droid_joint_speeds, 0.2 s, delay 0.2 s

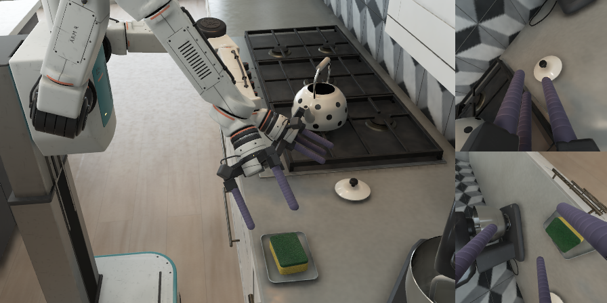R joints 159 5 -10 127 74 46 155, 542 -484 160, 32 -68 -65, -92 -7 -38, 116. L joints 86 8 81 92 0 73 42, 720 -193 98, 84 -31 -44, -49 -79 -37, 37. Torso joints 761. Camera 393 -1215 814, 5 83 -56, 100 -9 -3

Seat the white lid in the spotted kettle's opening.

[0.01, -0.01, 0.01, 0.00, 0.01, 0.01, -0.01, 0.00, -0.02, -0.39, -0.05, -0.52, 0.07, 0.12, -0.08, 0.68, -0.001]
